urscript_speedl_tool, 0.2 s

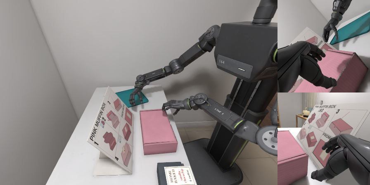R -30 550 726, 19 75 -64, -73 -32 -60, 58, tips 12 4 105, 18 74 105, 3 75 105, -11 75 102, -23 76 91. L 168 522 598, -37 92 16, 84 40 -36, 58, tips 13 -4 105, 18 -75 105, 3 -75 106, -10 -75 102, -23 -75 92. Base. Camera 661, -2 54 84, 100 4 0

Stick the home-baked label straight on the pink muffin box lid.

speedl(in_tool([0.000, 0.000, 0.000, 0.00, 0.00, 0.00]), a=5) # right
rq_move(72) # right
set_thumb([0.000, 0.000, 0.000]) # right
set_index([0.000, 0.000, 0.000]) # right
set_middle([0.000, 0.000, 0.000]) # right
set_ring([0.000, 0.000, 0.000]) # right
set_little([0.000, 0.000, 0.000]) # right
speedl(in_tool([0.000, 0.000, 0.000, 0.00, 0.00, 0.00]), a=5) # left
rq_move(14) # left
set_thumb([0.000, 0.047, -0.005]) # left
set_index([0.010, -0.047, -0.005]) # left
set_middle([0.005, -0.046, 0.000]) # left
set_ring([0.005, 0.165, -0.085]) # left
set_little([0.022, 0.143, -0.010]) # left
set_base([0.000, 0.000, 0.00])
